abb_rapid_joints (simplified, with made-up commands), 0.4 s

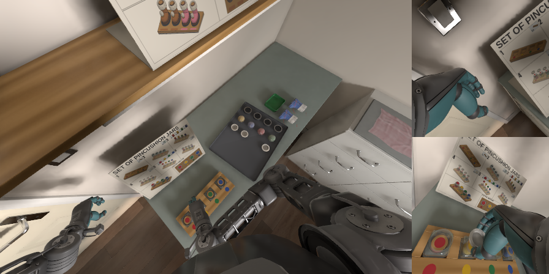R joints 22 15 -107 117 -21 -104 97, 149 52 118, 1 -1 -100, 100 9 1, 44, tips 15 16 124, 23 74 125, 6 75 125, -10 41 61. L joints -23 117 -41 138 -12 -45 134, 296 429 209, 0 2 -100, -96 -28 -1, 29, tips 15 -25 124, 24 -69 125, 6 -69 126, -10 -40 66. Torso joints 613. Base. Head -19 69. Camera 213 -18 872, 34 -12 -93, -33 -94 0
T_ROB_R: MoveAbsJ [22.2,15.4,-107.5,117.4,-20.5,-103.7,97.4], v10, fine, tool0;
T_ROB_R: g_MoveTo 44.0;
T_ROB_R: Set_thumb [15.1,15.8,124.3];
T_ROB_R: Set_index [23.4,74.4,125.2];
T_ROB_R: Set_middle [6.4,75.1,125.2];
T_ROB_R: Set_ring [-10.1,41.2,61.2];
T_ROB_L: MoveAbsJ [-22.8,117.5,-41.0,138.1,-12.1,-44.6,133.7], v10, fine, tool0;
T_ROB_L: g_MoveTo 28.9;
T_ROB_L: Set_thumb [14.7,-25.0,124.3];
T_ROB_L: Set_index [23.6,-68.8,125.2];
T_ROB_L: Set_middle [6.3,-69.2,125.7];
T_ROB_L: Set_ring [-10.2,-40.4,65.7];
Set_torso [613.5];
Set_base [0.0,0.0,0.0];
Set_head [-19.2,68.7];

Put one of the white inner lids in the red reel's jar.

T_ROB_R: MoveAbsJ [9.7,6.2,-102.1,106.3,-29.5,-100.9,90.6], v200, fine, tool0;
T_ROB_R: g_MoveTo 29.5;
T_ROB_R: Set_thumb [15.3,20.2,123.8];
T_ROB_R: Set_index [23.9,72.5,124.5];
T_ROB_R: Set_middle [6.4,72.7,124.6];
T_ROB_R: Set_ring [-10.0,41.3,61.2];
T_ROB_L: MoveAbsJ [-22.8,117.3,-40.9,138.0,-12.1,-44.6,133.7], v10, fine, tool0;
T_ROB_L: g_MoveTo 29.4;
T_ROB_L: Set_thumb [14.6,-24.8,124.4];
T_ROB_L: Set_index [23.4,-69.2,125.9];
T_ROB_L: Set_middle [6.3,-69.4,125.8];
T_ROB_L: Set_ring [-10.2,-40.4,65.8];
Set_base [0.1,-0.1,0.0];
Set_head [-19.1,68.7];
